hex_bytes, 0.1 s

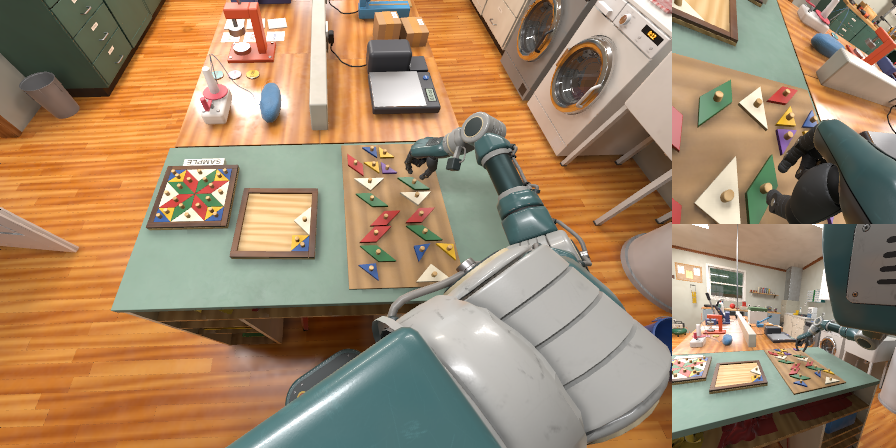R 236 632 530, 1 100 0, -83 1 56, 11, tips 15 28 124, 15 65 125, 6 44 74, -10 40 66, -21 39 60. Base. Head -32 60. Camera 695, 0 87 49, 100 0 0

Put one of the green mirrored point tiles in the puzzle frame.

7FC7FF800800800800E04800800800800800800800800800800800800800800800800800800800800
